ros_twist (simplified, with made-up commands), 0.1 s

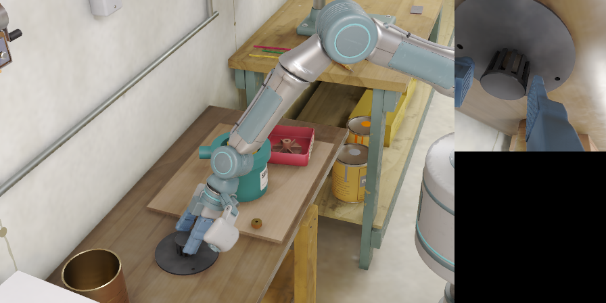R 606 445 40, 32 37 -87, -76 66 0, 64. Base. Camera -58 1294 1017, 45 -70 -55, -86 -50 -6

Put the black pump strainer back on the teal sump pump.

twist: {linear: {x: 0.025, y: -0.002, z: -0.029}, angular: {x: -0.02, y: -0.01, z: -0.01}}
gripper: {position: 0.064}
cmd_vel: {linear: {x: 0.000, y: 0.000}, angular: {z: 0.00}}
